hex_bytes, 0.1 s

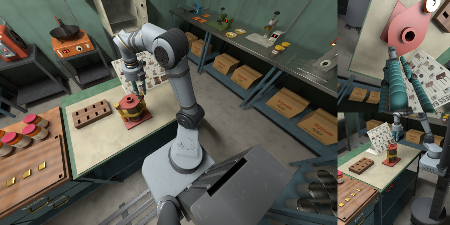R -179 523 491, -1 100 0, -95 -1 -31, 40. Base. Camera 748, 0 83 55, 100 0 0

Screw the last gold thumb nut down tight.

800800800800800800AF6800800800
